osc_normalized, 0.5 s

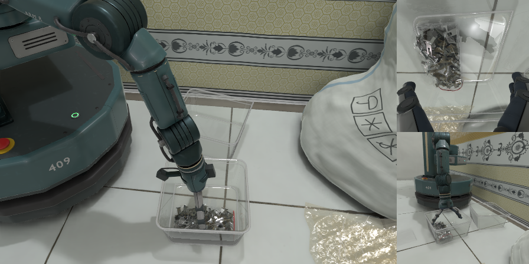R 248 -462 70, 18 -15 -97, 66 75 0, 106, tips 0 -83 109, 10 81 111, -10 81 111. Camera -22 -794 710, 43 57 -70, 79 -61 -1

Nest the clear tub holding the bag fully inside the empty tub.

[0.006, -0.003, -0.060, 0.000, 0.000, 0.000, -1.00, 0.000, 0.000, 0.000, 0.000, 0.000, 0.000, 0.000, 0.000, 0.000]
